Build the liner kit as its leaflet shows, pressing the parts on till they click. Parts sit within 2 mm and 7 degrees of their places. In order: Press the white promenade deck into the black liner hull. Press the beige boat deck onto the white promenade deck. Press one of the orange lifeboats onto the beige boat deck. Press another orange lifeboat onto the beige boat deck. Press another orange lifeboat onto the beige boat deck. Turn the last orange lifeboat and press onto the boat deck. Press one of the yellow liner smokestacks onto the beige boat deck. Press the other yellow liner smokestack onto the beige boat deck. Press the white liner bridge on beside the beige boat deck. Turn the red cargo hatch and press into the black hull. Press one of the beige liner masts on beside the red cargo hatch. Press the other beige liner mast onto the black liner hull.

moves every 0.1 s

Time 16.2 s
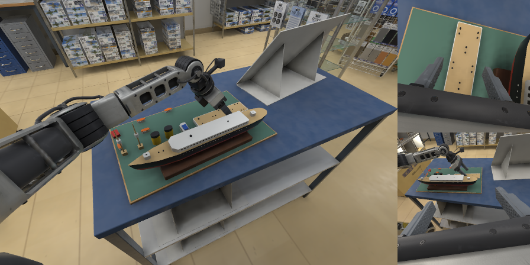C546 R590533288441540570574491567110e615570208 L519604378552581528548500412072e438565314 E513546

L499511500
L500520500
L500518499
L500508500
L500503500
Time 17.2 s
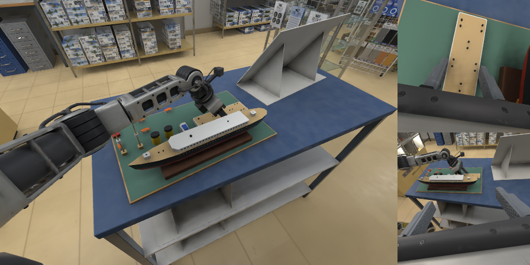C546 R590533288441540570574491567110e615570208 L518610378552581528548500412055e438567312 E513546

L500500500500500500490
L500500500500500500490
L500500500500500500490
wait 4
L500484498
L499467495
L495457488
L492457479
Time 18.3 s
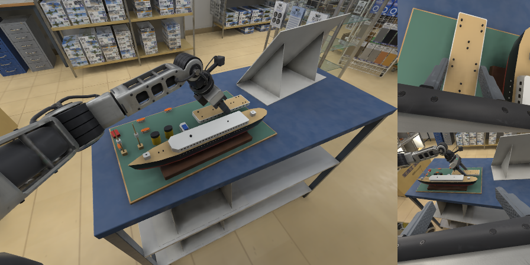C546 R590533288441540570574491567110e615570208 L518599375552581528548500412055e434564314 E513546

L489461469
L488467461
L486474457
L485479454e475501492
L484486452
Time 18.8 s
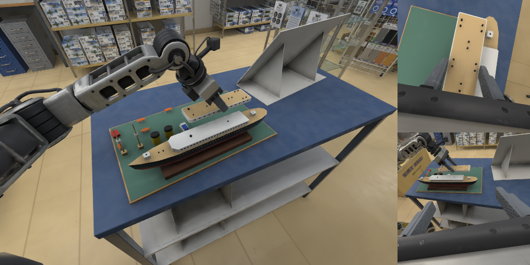C546 R590533288441540570574491567110e615570208 L511581355552581529548501412055e420561311 E513546

L485494454
L489508466
L494519481
L498516492
hold
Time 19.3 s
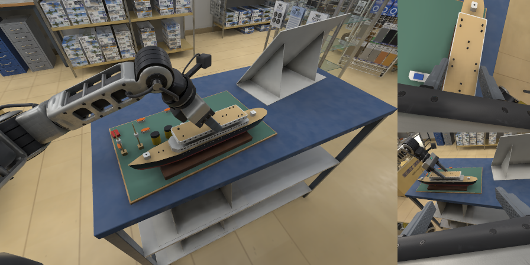C546 R590533288441540570574491567110e615570208 L506585339552581528548500412055e411564306 E513546

hold
hold
L501503500
L501506500
L500506500
L499504500
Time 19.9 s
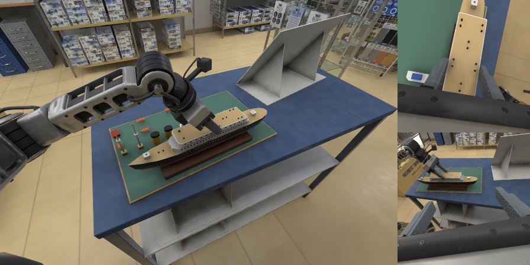C546 R590533288441540570574491567110e615570208 L506587339552581528548500412055e411565306 E513546

L500504500
L500505500
L500506500
L500510500
L500513500
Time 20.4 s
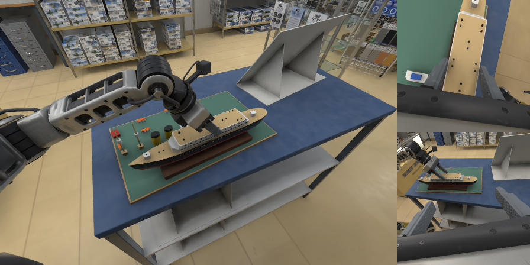C546 R590533288441540570574491567110e615570208 L506588340552580529548500412055e411566305 E513546

L500515500
hold
L500515500
hold
hold
L500509500
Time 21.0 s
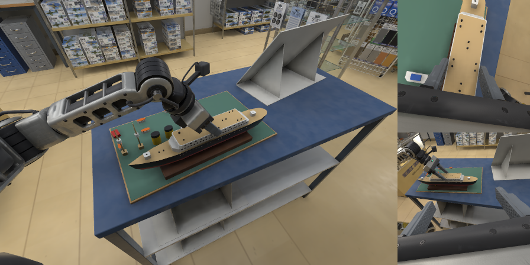C546 R590533288441540570574491567110e615570209 L506588340553579529548500412055e410566305 E513546

L500504500
L500502500
L500500500
L500499500
L500498500
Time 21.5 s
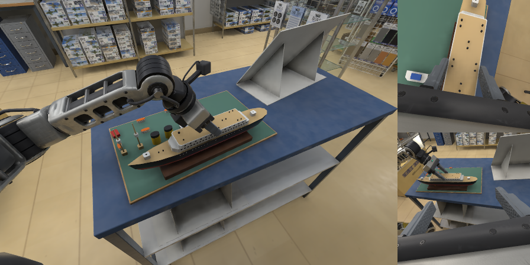C546 R590533288441540570574491567110e615570208 L506588339552581528548500412055e411566305 E513546

hold
hold
L500498500500500500511
hold
hold
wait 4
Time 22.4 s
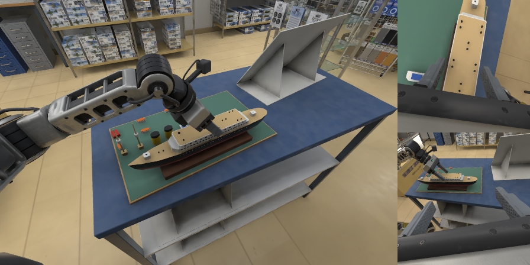C546 R590533288441540570574491567110e615570208 L506587339552581529548500412066e411566305 E513546

hold
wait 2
L497486503
L493473509500500500462
L482477523
L471490536
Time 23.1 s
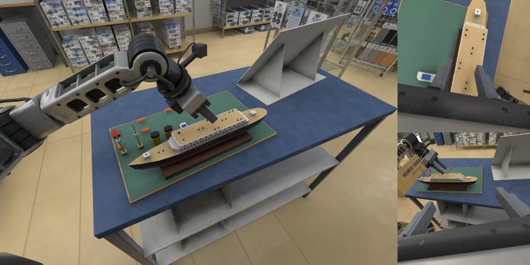C546 R590533288441540570574491567110e615570208 L502580344552581528548500412028e410561307 E513546

L466501542499499500500
L466508542
L466512541
L466515541
L468518540501499500500
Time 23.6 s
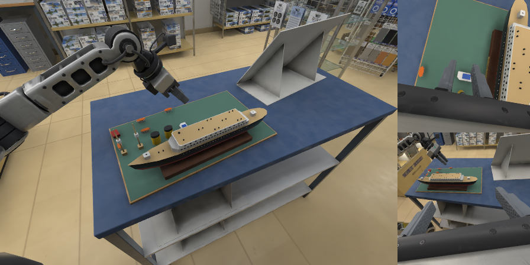C546 R590533288441540570574491567110e615570208 L483584367552581528548499412028e404559304 E513546

L469522538
L472529535
L476535530
L484537520500499500500
L491533511
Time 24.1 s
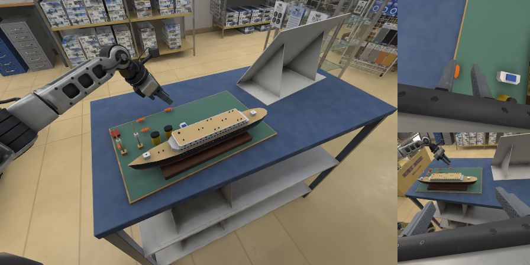C546 R590533288441540570574491567110e615570208 L470600384552581529549499413028e407562305 E513546

L497520504
hold
hold
hold
L500508500500499500500
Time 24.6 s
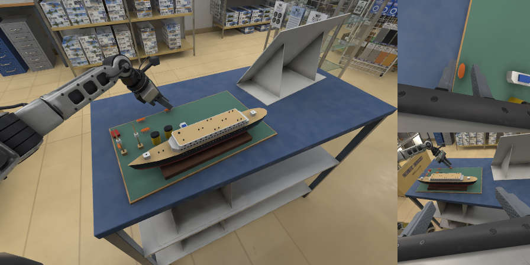C546 R590533288441540570574491567110e615570208 L469605385551581529550500413028e408564305 E513546

L500515500500498500500
L500513500
L500507500
hold
hold
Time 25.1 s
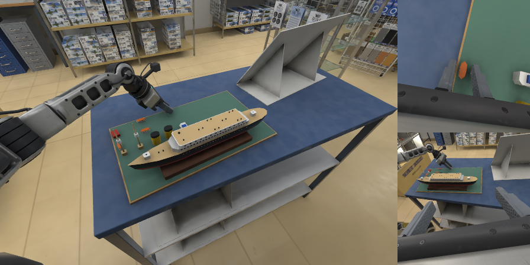C546 R590533288441540570574491567110e615570208 L469610385551581530551500414028e409566304 E513546

L500500500500500500472
hold
hold
hold
hold
hold
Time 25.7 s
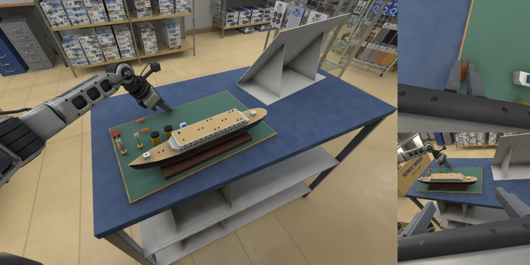C546 R590533288441540570574491567110e615570208 L469610385551581530551500414012e409566304 E513546

L501486499
L504472498
L513463493
L522464487
L529467483500501500500
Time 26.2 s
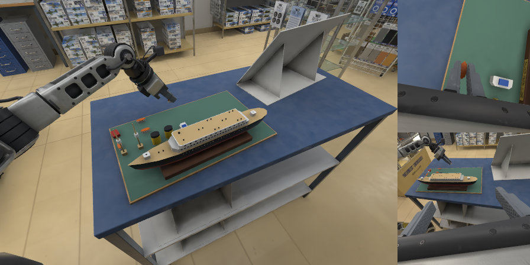C546 R590533288441540570574491567110e615570208 L476594381551581530551500414012e407562305 E513546

L534472480
L538478478500501500500
L539482477
L540484476500501500500
L541486476500502500500
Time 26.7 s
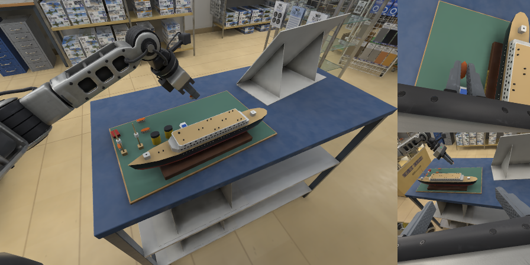C546 R590533288441540570574491567110e615570208 L497583369551581530550500413012e413560309 E513546

L541488475
L541489475
L541492476
L540496477500501500500
L530504482
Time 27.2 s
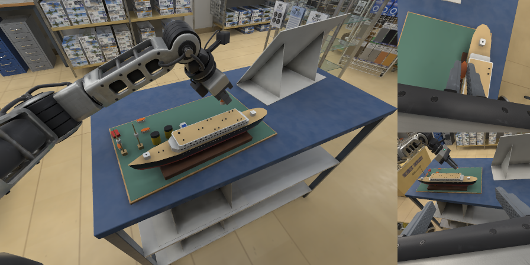C546 R590533288441540570574491567110e615570208 L518579356552581529548500412012e426559314 E513546

L518510489
L508508495
L503503498
hold
hold
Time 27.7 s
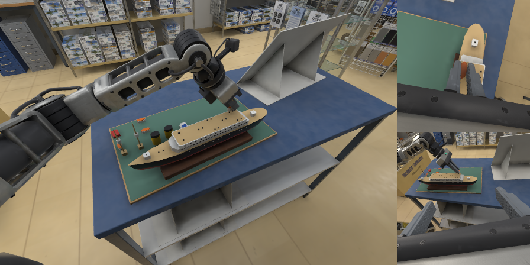C546 R590533288441540570574491567110e615570208 L522582354552581528548500412012e429561314 E513546

L499502501
L499505501
L499505501
L500504500
L500504500
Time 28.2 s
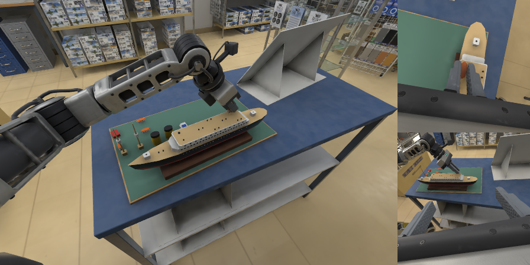C546 R590533288441540570574491567110e615570208 L522584354552581528548500412012e429562314 E513546

L500505500
L499507500
L499511500
L499514500
L500514500
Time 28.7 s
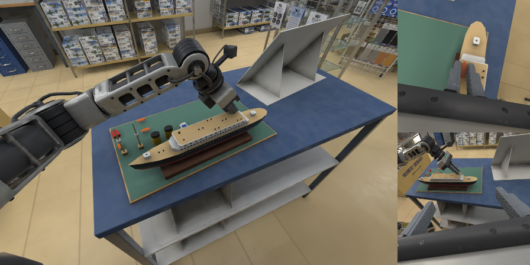C546 R590533288441540570574491567110e615570209 L522585354553580529548501412012e428563314 E513546

hold
hold
L499508500
L499504500
L499501500
L500500500
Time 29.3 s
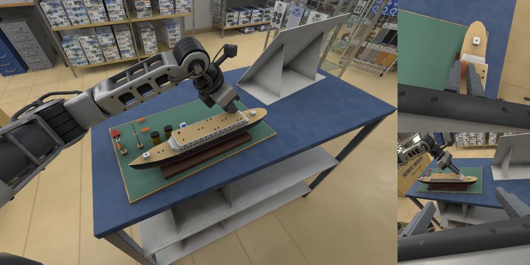C546 R590533288441540570574491567110e615570208 L522585354552580529548500412012e428562313 E513546

L500499500
L499498500
hold
hold
L499498500500500500510
hold
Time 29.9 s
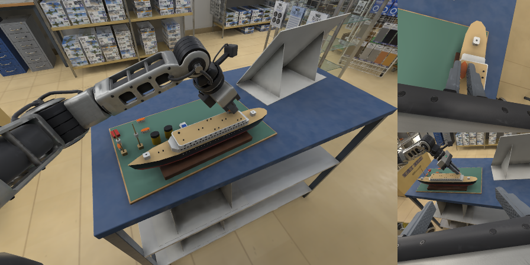C546 R590533288441540570574491567110e615570208 L521585354552581528548500412022e429562313 E513546

hold
hold
hold
hold
L497486501
L491472503500500500506
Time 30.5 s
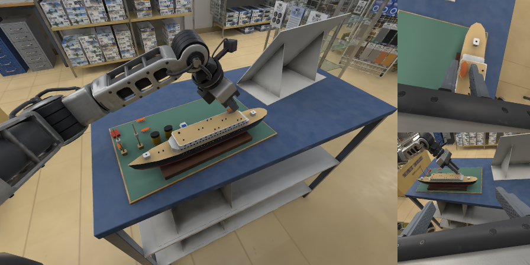C546 R590533288441540570574491567110e615570208 L520580354552581528548500412024e428561314 E513546

L475471506
L459481509
L450491511
L449500511499500501500
L449506511
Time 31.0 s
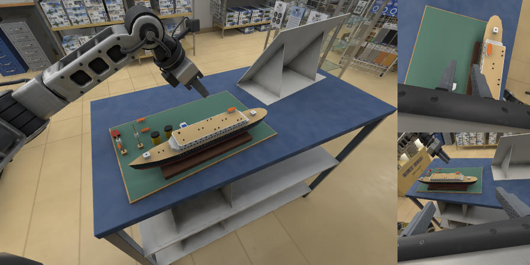C546 R590533288441540570574491567110e615570208 L497574359551581528548500412028e413556311 E513546

L449510511
L449512512
L450514512
L450516511
L451518511
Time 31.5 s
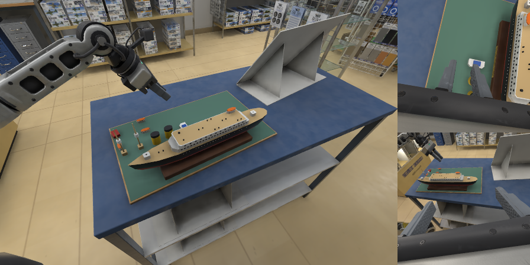C546 R590533288441540570574491567110e615570208 L469581365551581528548500412028e396556299 E513546

L453522511
L455526510499500501500
L460532509
L466537507
L478537504
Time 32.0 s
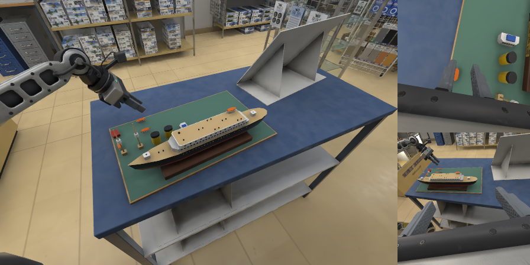C546 R590533288441540570574491567110e615570208 L448598370551582527548499412028e388557291 E513546

L488532503
L496520501
hold
hold
hold
L501508500
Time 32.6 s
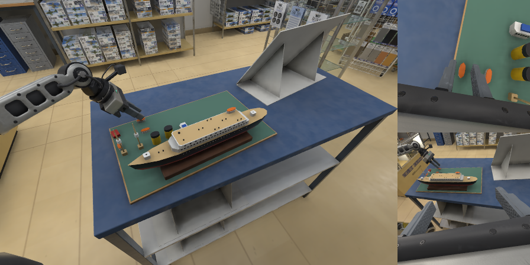C546 R590533288441540570574491567110e615570208 L446605371551582527548500412028e388560290 E513546

L501516500
L501514500
L500507500
L500503500
hold
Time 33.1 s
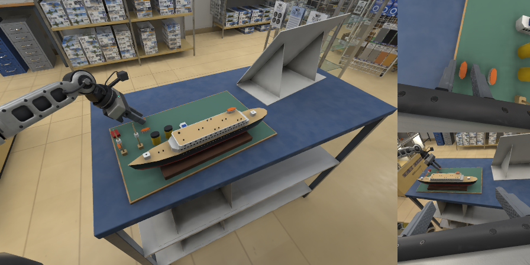C546 R590533288441540570574491567110e615570208 L446610371551582527548500412028e389562290 E513546

hold
L500500500500500500472
hold
hold
hold
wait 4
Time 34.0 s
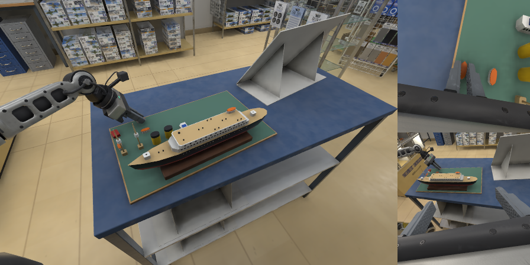C546 R590533288441540570574491567110e615570208 L446610371551582527548500412012e389562290 E513546

L502483498
L507467496
L518461490
L529464484
L537468480500500500500
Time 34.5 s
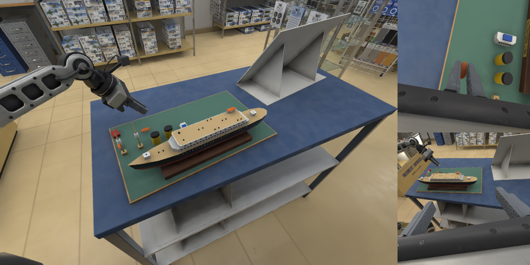C546 R590533288441540570574491567110e615570208 L454595366550582528548500412012e388557290 E513546

L542474478
L545480476
L546483475
L546485475
L546486475
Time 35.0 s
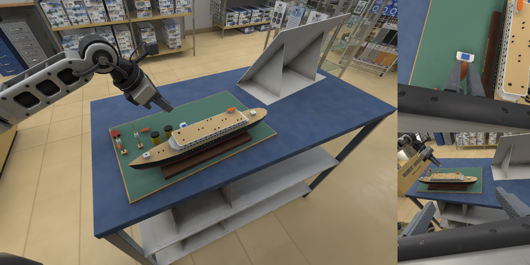C546 R590533288441540570574491567110e615570208 L478584353550582528548500412012e394558297 E513546

L547488475
L547490475
L548492475
L546495475
L536503480
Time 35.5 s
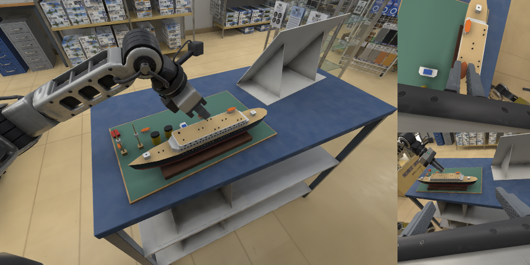C546 R590533288441540570574491567110e615570208 L503579340550582528548500412012e411561308 E513546

L524510487
L512509493
hold
hold
hold
hold
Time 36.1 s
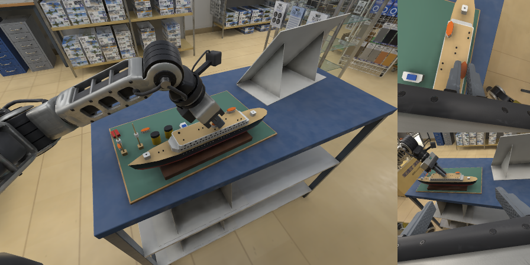C546 R590533288441540570574491567110e615570208 L510582336551582527548500412012e416563309 E513546

L500503501
L501505501
L501506500
L500505500
L500504500
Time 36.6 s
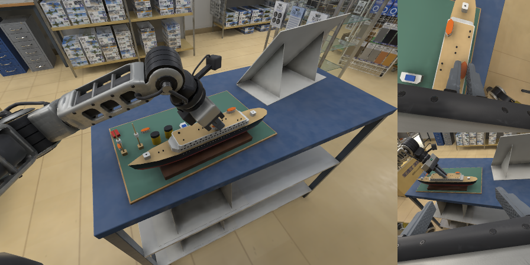C546 R590533288441540570574491567110e615570208 L510584336551582527548500412012e416564308 E513546

L500505500
L500507500
L500511500
L500514500
L500516500
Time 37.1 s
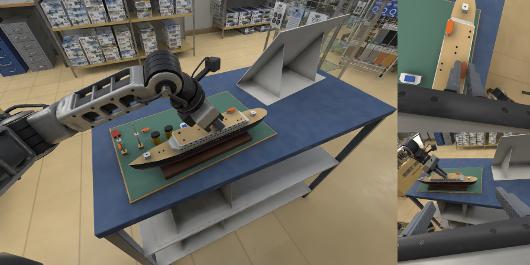C546 R590533288441540570574491567110e615570209 L510585337552580529548500412012e415565308 E513546

L500517500
hold
hold
L500505500
L500495500
L500490501
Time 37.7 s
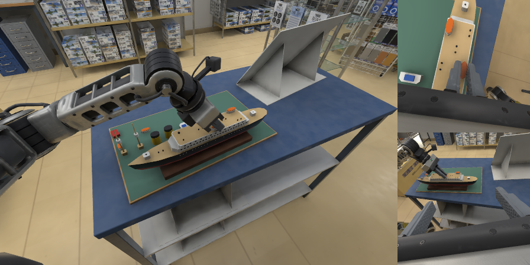C546 R590533288441540570574492567110e615570208 L510584336551582527548500412012e416564308 E513546

L500492500
L500497500
hold
hold
hold
L500502499
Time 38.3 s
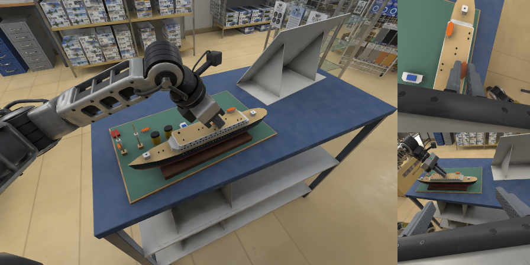C546 R590533288441540570574491567110e615570208 L510582336551582527548500412012e416564309 E513546

L500505499500501500500
L500505499
L500504500
L500504500
L500506500
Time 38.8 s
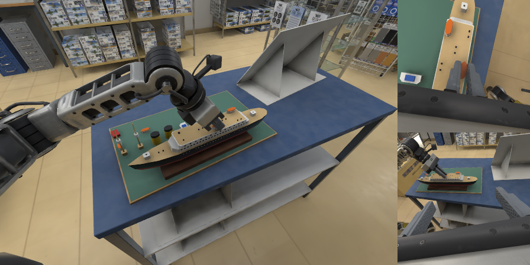C546 R590533288441540570574491567110e615570208 L510584336551582527547500412012e416564308 E513546

L500508500
L500510500
L500512500
L500515500
L500515500
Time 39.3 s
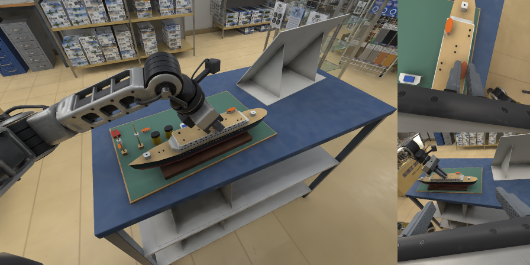C546 R590533288441540570574491567110e615570209 L510586336552580528547500412012e415566308 E513546

hold
hold
L500509500
L500503500
L500501500
L500499500
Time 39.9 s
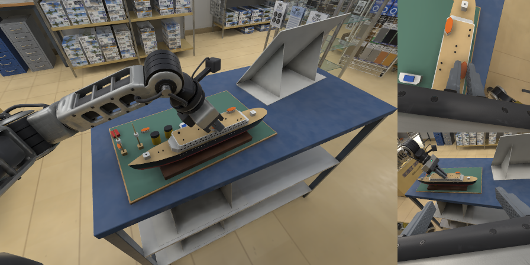C546 R590533288441540570574491567110e615570208 L510585336551581527547500412012e415565308 E513546

L500498500
hold
L500497500
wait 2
L500497500500500500510
hold
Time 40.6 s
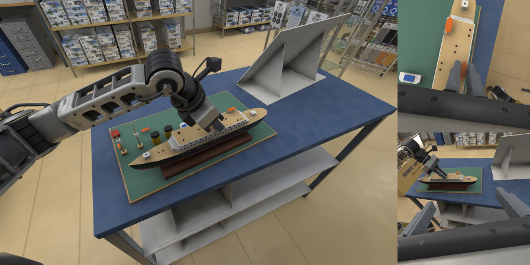C546 R590533288441540570574491567110e615570208 L510585336551582527547500412022e416565308 E513546

hold
hold
hold
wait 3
L499501500
hold
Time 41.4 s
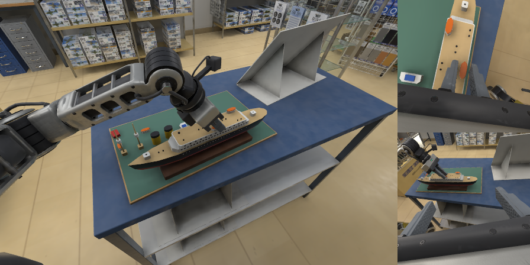C546 R590533288441540570574491567110e615570208 L510585336551582527547500412022e416565308 E513546

L500501499
hold
hold
L497484502500498500500
L492470504500496501526
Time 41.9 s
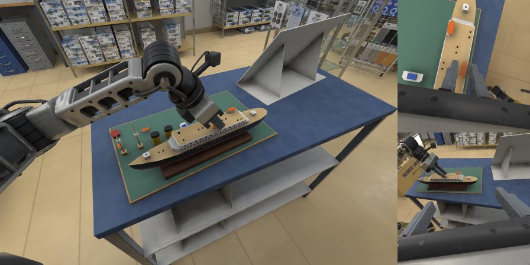C546 R590533288441540570574491567110e615570208 L509580336550582528549500413027e416564309 E513546

L484472507499490502500
L477482510498485503500
L473491512497483503500
L472498512497482504500
L473502511497482504500
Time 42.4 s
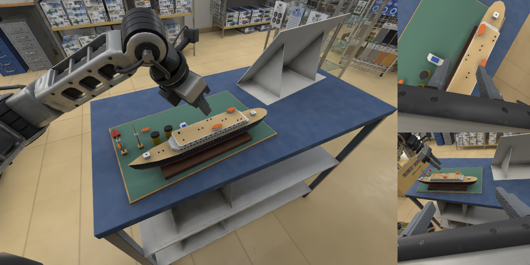C546 R590533288441540570574491567110e615570208 L496574342536586537572500431048e413558310 E513546

L473504511497482503500
L474506510497483503500
L474507510496483503500
L474508510496482502500
L474508510496482502500
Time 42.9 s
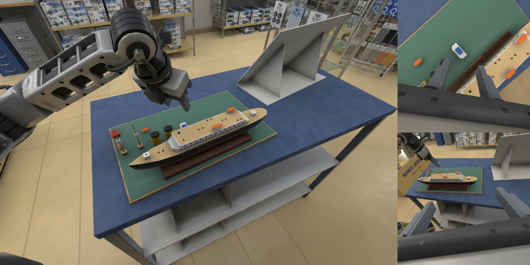C546 R590533288441540570574491567110e615570208 L481577347519590540591499458048e408557308 E513546

L474509509496483502500
L475509509496483502500
L475510509496482501500
L476511509496482501500
L476513508496482501500
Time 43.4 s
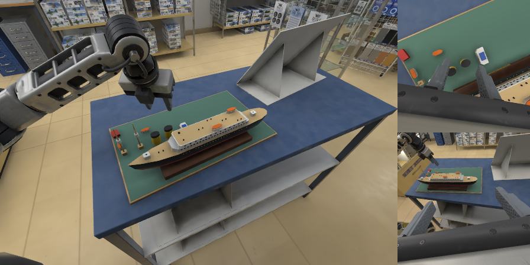C546 R590533288441540570574491567110e615570208 L468583352504593536600500490048e404557305 E513546

L477514508496483501500
L478514507496483500500
L479516507495482500500
L480518506495482499500
L483520505496483499500
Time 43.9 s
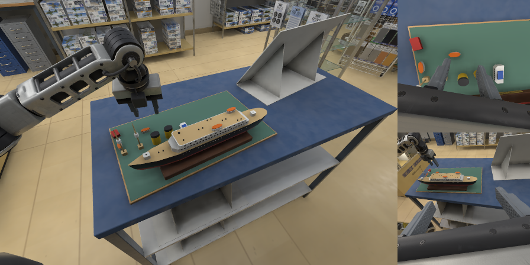C546 R590533288441540570574491567110e615570208 L456592356494596527597500524048e402559303 E513546

L485522504496483499500
L488525504496483499500
L491528503497487499500
L495528501499491499500
L498517500
